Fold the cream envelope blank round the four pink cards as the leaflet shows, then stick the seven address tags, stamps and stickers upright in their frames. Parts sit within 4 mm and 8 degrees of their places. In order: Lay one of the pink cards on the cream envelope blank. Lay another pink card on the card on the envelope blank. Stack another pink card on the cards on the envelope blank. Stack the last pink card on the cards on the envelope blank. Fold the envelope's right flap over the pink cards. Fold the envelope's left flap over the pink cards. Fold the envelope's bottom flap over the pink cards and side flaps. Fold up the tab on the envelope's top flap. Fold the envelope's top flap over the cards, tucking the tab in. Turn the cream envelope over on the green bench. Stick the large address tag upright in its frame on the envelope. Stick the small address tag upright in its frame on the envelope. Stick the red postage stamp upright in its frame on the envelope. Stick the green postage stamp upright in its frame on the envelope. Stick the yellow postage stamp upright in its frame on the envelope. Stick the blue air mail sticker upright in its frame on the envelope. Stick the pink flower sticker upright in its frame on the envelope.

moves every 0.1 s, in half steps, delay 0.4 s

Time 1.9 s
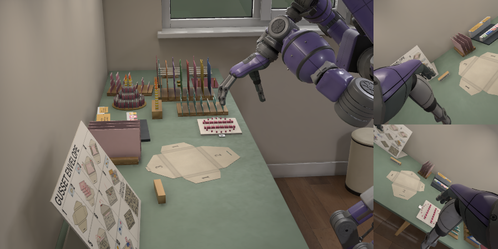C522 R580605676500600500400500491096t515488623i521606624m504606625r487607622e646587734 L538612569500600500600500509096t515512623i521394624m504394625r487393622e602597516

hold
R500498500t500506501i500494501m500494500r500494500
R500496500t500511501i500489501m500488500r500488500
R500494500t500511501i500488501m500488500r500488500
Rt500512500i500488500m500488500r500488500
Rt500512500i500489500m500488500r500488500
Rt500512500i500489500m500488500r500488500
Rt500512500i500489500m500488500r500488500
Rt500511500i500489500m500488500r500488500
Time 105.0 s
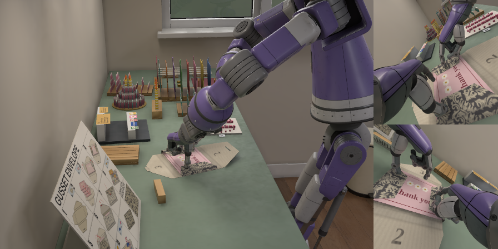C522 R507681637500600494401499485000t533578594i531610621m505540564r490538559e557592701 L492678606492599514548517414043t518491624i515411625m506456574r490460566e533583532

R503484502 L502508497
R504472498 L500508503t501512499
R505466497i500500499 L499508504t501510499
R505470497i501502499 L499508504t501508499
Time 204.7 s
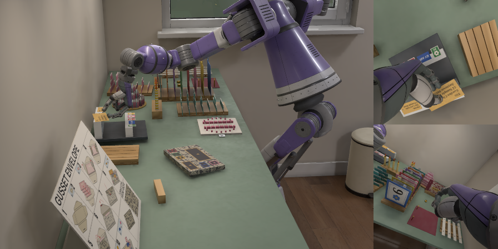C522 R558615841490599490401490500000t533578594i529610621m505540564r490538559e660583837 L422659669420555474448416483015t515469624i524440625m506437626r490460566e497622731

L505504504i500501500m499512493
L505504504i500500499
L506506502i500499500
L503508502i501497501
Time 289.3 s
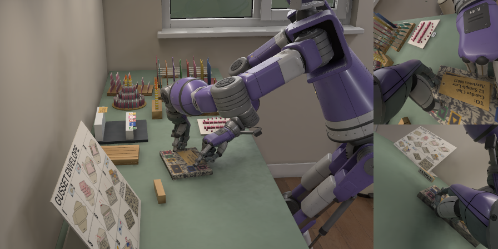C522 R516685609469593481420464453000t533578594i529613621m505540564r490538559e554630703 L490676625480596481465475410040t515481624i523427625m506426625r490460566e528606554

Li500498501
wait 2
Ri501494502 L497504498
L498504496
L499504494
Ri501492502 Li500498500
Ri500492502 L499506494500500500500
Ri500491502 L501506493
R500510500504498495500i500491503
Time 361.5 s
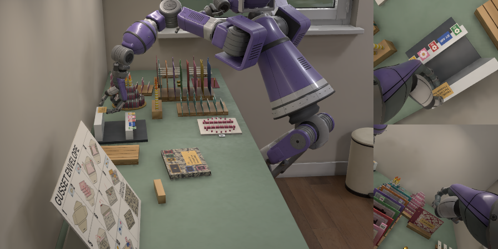C522 R499618830466594497406466493000t533578594i528610621m505540564r490538559e610578855 L415662694424565490436424492024t515472624i524434625m506434625r490459566e481578744

L500494500i499503499m500503499
L500496500m500504499
Li500505499m500505499
Lm500505498
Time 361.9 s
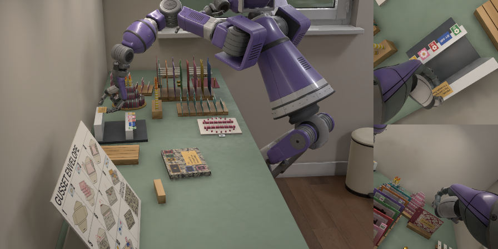C522 R499618830466594497406466493000t533578594i528610621m505540564r490538559e610578855 L415661694424565491436424492026t515472624i524432626m506432626r490459566e482577744

Lm500506498
L500502500499500502500i499505499
L503506500
L503510502499502504500i499505498m500505498
L501512506500502510500
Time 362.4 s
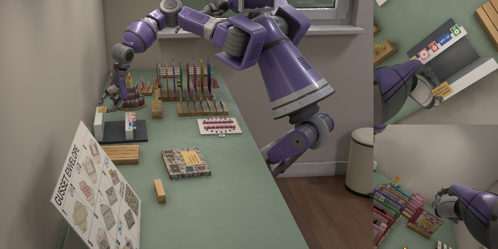C522 R499618830466594497406466493000t533578594i528610621m505540564r490538559e610578855 L415661694424565491436424492026t515472624i524432626m506432626r490459566e482577745

L499512507499500514500
L498510509497500513500m500501500
L498506509499500512500i500499501m500499501
L497502508499500507500i500498501m500497501
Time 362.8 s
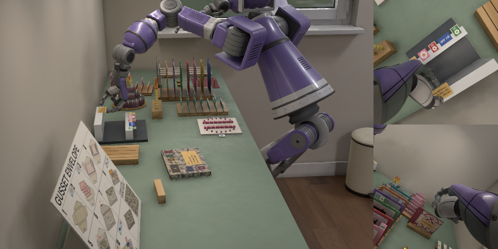C522 R499618830466594497406466493000t533578594i528610621m505540564r490538559e610578855 L416662694423563491437423492022t515472624i523436625m506436625r490459566e482577745

L495496506i500496502m500497501e504490501
L496492505502500501500
L501494498510500503500
L502496494520500503500i500499500
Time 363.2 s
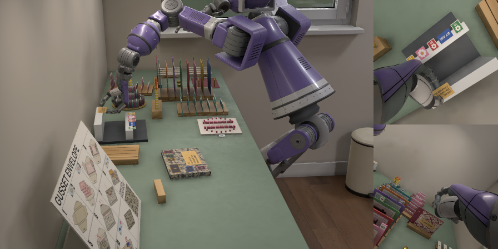C522 R499618830466594497406466493000t533578594i528610621m505540564r490538559e610578855 L416663695418556490445417494020t515472624i523439623m507437624r490459566e483577747

L501498493529500502500
L501496493533500503500
L501496493526500502500
L501496496516500502500
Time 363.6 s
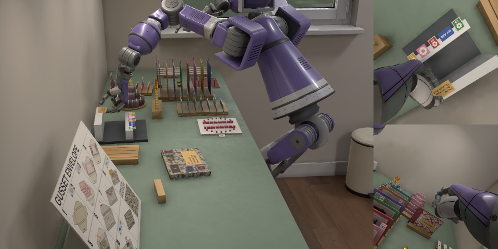C522 R499618831466594497406466493000t533578594i528610621m505540564r490538559e610578855 L415662696417554490446416493023t515472624i523435625m507434625r490459566e483575746

Lm499504499
L501498498
Li500502500m499505498
Lm500506498
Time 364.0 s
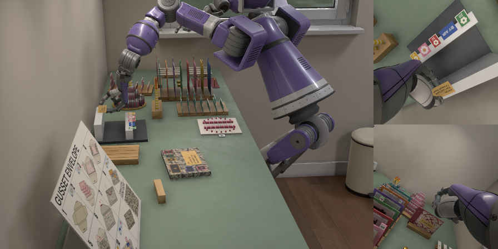C522 R499618830466594497406466493000t533578594i528610621m505540564r490538559e610578855 L415662695415553502448418474025t515472624i523433625m507432626r490459566e479571736

hold
L498496499503500500500m500507498
hold
L500494497i500502499
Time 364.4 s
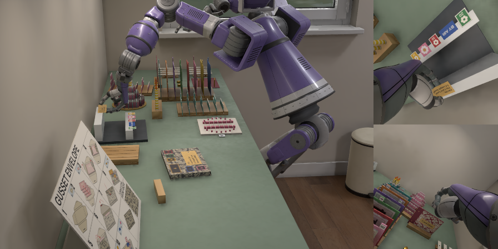C522 R499618830466594497406466493000t533578594i528610621m505540564r490538559e610578855 L415662694415552503449419472026t515472624i523433626m506431626r490459566e479570734

L498494499502500501500m500508497
L498494499i500503499m500509497
hold
Li500504499m500510496
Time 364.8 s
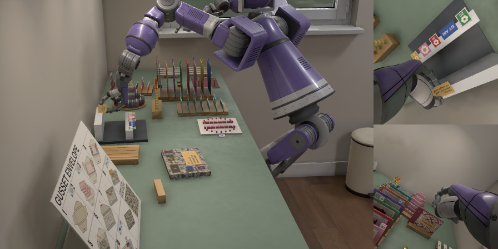C522 R499618830466594497406466493000t533578594i528610621m505540564r490538559e610578855 L415661694415553504448419471025t515472624i524433626m506432626r490459566e479570733

hold
Lm500511496
Li500501500m500504498
Li500498501m500501500
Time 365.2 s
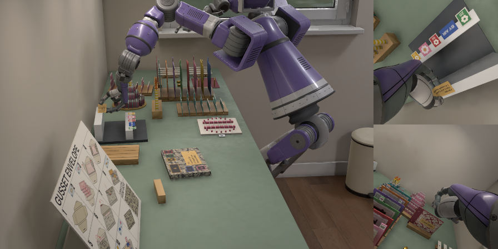C522 R499618830466594497406466493000t533578594i528610621m505540564r490538559e610578855 L415661694415553505449420470026t515472624i524433626m506431626r490459566e479570733

Lm500498501
Lm500496502
Lm500495502
Lm500495502
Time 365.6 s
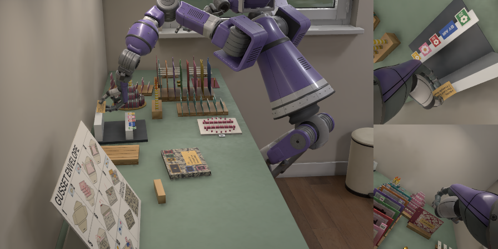C522 R499618830466594497406466493000t533578594i528610621m505540564r490538559e610578855 L415660694415552504449419470019t515472624i524436625m506442622r490459566e479570733

Lm500496501
Lm500497501
Lm500498501
Lm500498501
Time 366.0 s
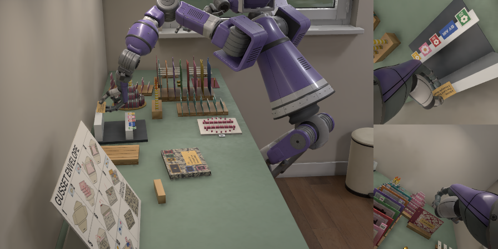C522 R499618830466594497406466493000t533578594i528610621m505540564r490538559e610578855 L415661694415552504449419470021t515472624i524435626m506439624r490459566e479570733

hold
Lm500499500
hold
Lm500500499
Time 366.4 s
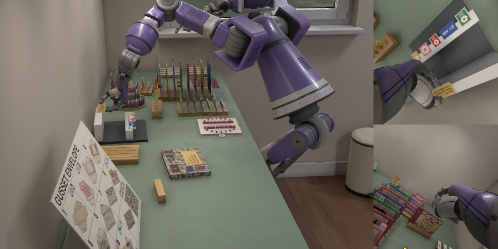C522 R499618830466594497406466493000t533578594i528610621m505540564r490538559e610578855 L415661694415552504449419470023t515472624i524434626m506434625r490459566e479570733

hold
L500500500498500499500m500501500
L502496501495502496500m500501500
L500492503489502494500
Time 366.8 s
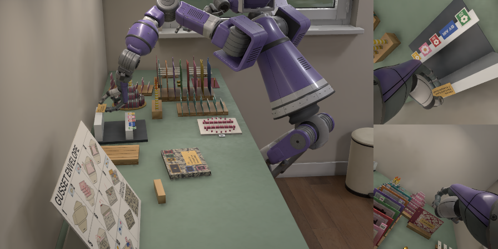C522 R499618830466594497406466493000t533578594i528610621m505540564r490538559e610578855 L415661694415552504449419470024t515472624i524434626m506433626r490459566e479570733

L499486504483502489500
L499482507477502484500
L501480506475502480500
L501480506478502480500e513514533
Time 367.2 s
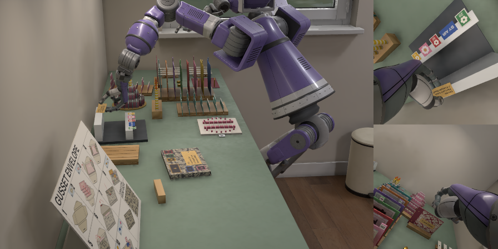C522 R499618830466594497406466493000t533578594i528610621m505540564r490538559e610578855 L415660694416553504448420472024t515472624i524434626m506434625r490459566e479570734

L502484501482500481500e507514521
L502488501490500484500e501510508
L503496500495500491500
hold
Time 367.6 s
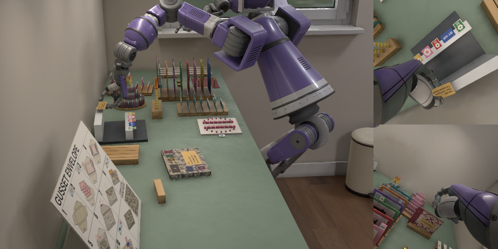C522 R499618830466594497406466493000t533578594i528610621m505540564r490538559e610578855 L415657695422562497439422484024t515472624i524434626m506434625r490459566e482572742

L500500500
hold
hold
hold
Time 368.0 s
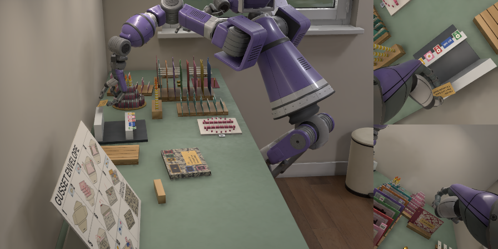C522 R499618830466594497406466493000t533578594i528610621m505540564r490538559e610578855 L416655695429570492431428491024t515472624i524434626m506434625r490459566e483574744

L509500489t500498500i500504500
L518500474501498498500t500496500i500505500
L534500450
L547500433501498496500t500496500e491482470
L558500419501496493500t500499499i499502499m500501499r500500499e488478460
L562498414501496493500t500495499i499504499m500503499r500500497e486480453
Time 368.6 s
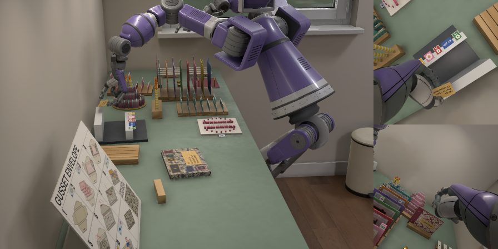C522 R499618830466594497406466493000t533578594i528610621m505540564r490538559e610578855 L417655695429570491431428492023t515472624i524435626m506434625r490459566e483574744

L562500414501496493500t501492497i499505498m500505498e485482451
L562500414499496494500m500504499r500500497e485486448
L559500414499496494500t501494498i500503499m500504499r500500497e485490445
L560500413501496493500i500502500m500502500r500500497e484494439
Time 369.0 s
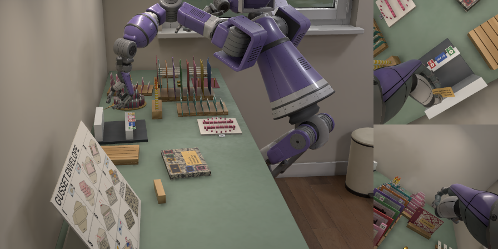C522 R499618830466594497406466493000t533578594i528610621m505540564r490538559e610578855 L426655682431572491429430490016t515468624i524440625m506434625r490459566e481571738

L560502413502494494500t500499500r500500497e485496435
L559506414501494496500t500499500i500502500m500501500r500500497e486500433
L562510414499496494500t499502501i500500501m500500501
L562512414501496493500t499504502i500499501m500499501r500499498e481530437
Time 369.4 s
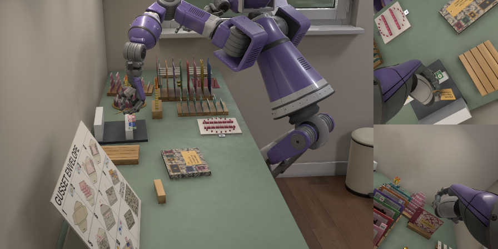C522 R499618830466594497406465493000t533578594i528610621m505540564r490538559e610578855 L439655663434575489426433487004t516460621i523444624m506439623r490459562e478567727

L559516414501496493500e480540434
L558520416499496494500t499506502i501494500m500499501r500501506e488530427
L560522417501496496500i501495501r500501506e497522416
L549518431501496496500m500500501r500501506e500520432
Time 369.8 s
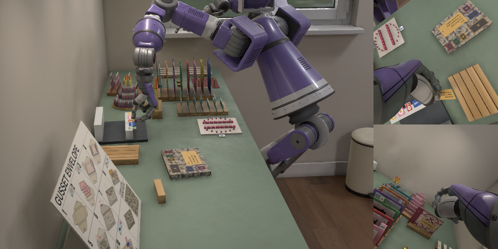C522 R499618830466594497406465493000t533578594i528610621m505540564r490538559e610578855 L451656647437577488425436484001t516459621i523446624m506441623r490459559e475567713

L525510464m500500501r500500504
hold
hold
L500500500500500500500
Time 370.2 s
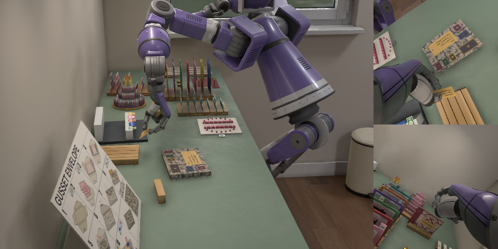C522 R499618830466594497406465493000t533578594i528610621m505540564r490538559e610578855 L465660627442580487422440482010t515465624i524441625m506439625r490460562e472574697

hold
L502500497
L507502491m500501500
L519506472500498497500
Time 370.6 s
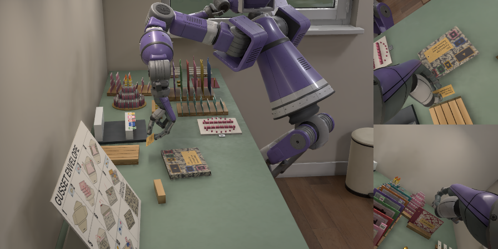C522 R499618831466594497406466493000t533578594i528610621m505540564r490538559e610578855 L469661623443581486421441481012t515466624i524440626m506439626r490460566e472575693

L539514444501496496500
L556522422501496496500m500500499
L562524414501496496500e520530412
L557524420502496494500e524530420
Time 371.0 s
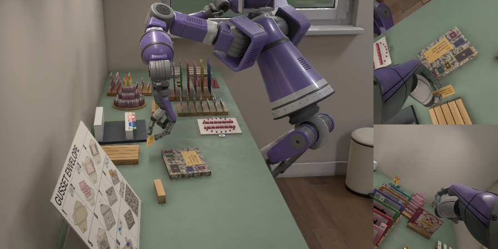C522 R499618830466594497406466493000t533578594i528610621m505540564r490538559e610578855 L469661622443581487421441481012t515466624i524440626m506439626r490460566e472575692

L550524430502498491500e524534430
L535524449501498488500e519530449
L518526474501498486500
L508526493505500481500
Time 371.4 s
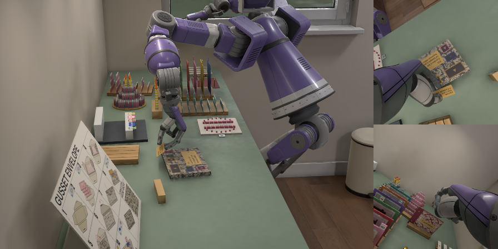C522 R499618830466594497406465493000t533578594i528610621m505540564r490538559e610578855 L478665610445583486420444478012t515466624i524440626m506440625r490460566e475581678

L504520501508500473500
L503516502509500469500
L503514502508500471500m500499501
L503512500505500474500
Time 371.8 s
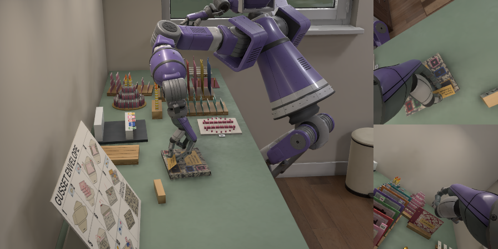C522 R499618830466594497406465493000t533578594i528610621m505540564r490538559e610578855 L488671596453587487416451476012t515466624i524440626m506440625r490460566e479587666

L500506500505500481500
L500504500503500490500
L500502500501500496500
Lm500501500
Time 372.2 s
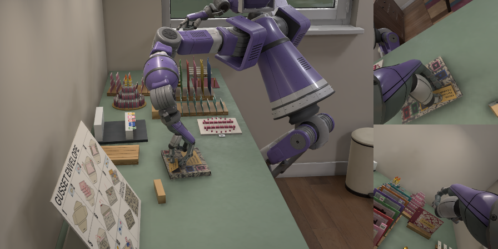C522 R499618830466594497406466493000t533578594i528610621m505540564r490538559e610578855 L489675597472596492408471474012t515466624i524440626m506440625r490460566e479593664

hold
Lm500501499
hold
L500500500500498500500
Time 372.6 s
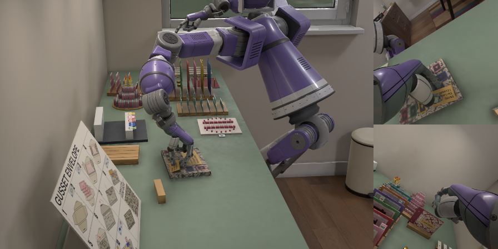C522 R499618830466594497406466493000t533578594i528610621m505540564r490538559e610578855 L490676597481598494406480473012t515466624i524440626m506439626r490460566e480596663

L500500500500494500500
L500500500500490500500
L501500498502488501500
L501500498502488501500m500499500
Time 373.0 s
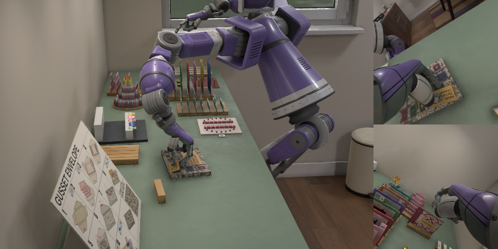C522 R499618830466594497406466493000t533578594i528610621m505540564r490538559e610578855 L490676597481598494406480473012t515466624i524440626m506440625r490460566e480596663

L503500500500490500500
hold
L500500500m500500501
hold
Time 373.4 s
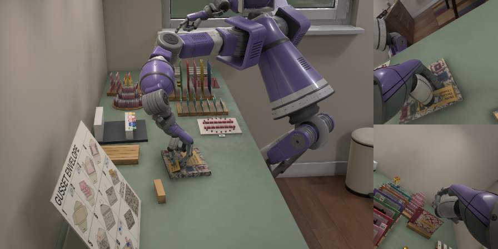C522 R499618830466594497406466493000t533578594i528610621m505540564r490538559e610578855 L490676597481598493408480467012t515466624i524440626m506440625r490460566e481597662

hold
hold
hold
L500502500502500497500
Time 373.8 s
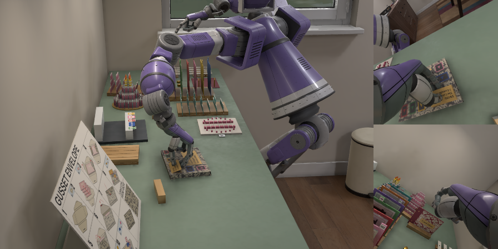C522 R499618830466594497406466493000t533578594i528610621m505540564r490538559e610578855 L490676597481598493409480463012t515466624i524440626m506439625r490460566e481597661

L498502499505500491500m500500499
L498502499507500485500
L497502498505500484500
L497502498507500485500
